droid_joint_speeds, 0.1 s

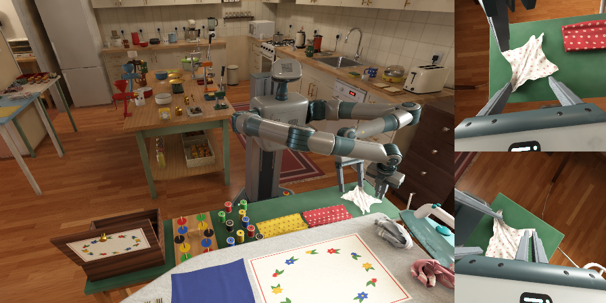R joints 104 -10 -107 60 -56 69 -49, 618 232 843, -9 27 -96, 93 37 1, 8. L joints 103 43 -103 141 68 -84 100, 508 178 817, 42 0 -91, 1 -100 0, 101. Torso joints 525. Base. Camera 1226 -654 1633, -81 23 -54, 29 96 -3

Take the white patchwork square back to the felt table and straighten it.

[0.01, 0.06, -0.04, 0.15, 0.00, -0.22, 0.42, 1.00, 0.00, 0.00, 0.00, 0.00, 0.00, 0.00, 0.00, 0.21, 0.000, 0.000, 0.000, 0.00]
